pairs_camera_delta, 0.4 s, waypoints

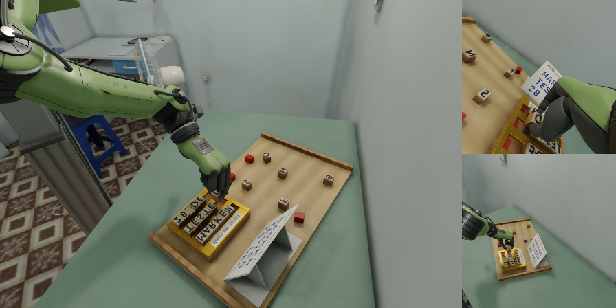R -33 88 608, 6 89 46, 77 25 -59, 7, tips 15 30 124, 16 62 126, 7 44 63, -10 42 56. Base. Camera 1361, -8 -76 -64

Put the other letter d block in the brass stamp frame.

position x=+1 y=+10 z=+7 rotation rx=-0.1 ry=+0.0 rz=+0.0 grip=-7 thumb thumb_x=+2 thumb_y=+16 thumb_z=-5 index index_x=+3 index_y=-17 index_z=-6 middle middle_x=+0 middle_y=+0 middle_z=+0 ring ring_x=+0 ring_y=+0 ring_z=+0 | base forward=+0 left=+0 turn_left=+0.0
